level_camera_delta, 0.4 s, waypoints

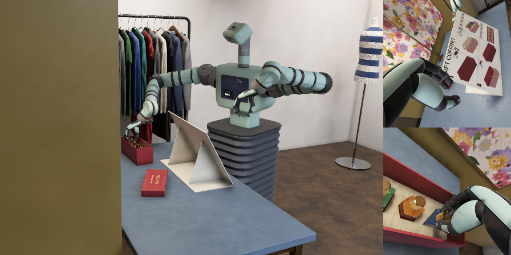R -301 631 1978, 0 100 0, -99 0 -12, 12, tips 13 27 104, 18 52 105, 3 51 104. L 228 356 1522, 1 100 1, 93 0 -36, 23, tips 12 -22 104, 17 -58 105, 4 -57 105. Base. Camera 707, 1 27 96, 100 -3 0

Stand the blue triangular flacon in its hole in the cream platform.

R500476499500500500506t500497500i500504500m500504500 L501503497500493500506t500504500i500497500m500496500 B500500500
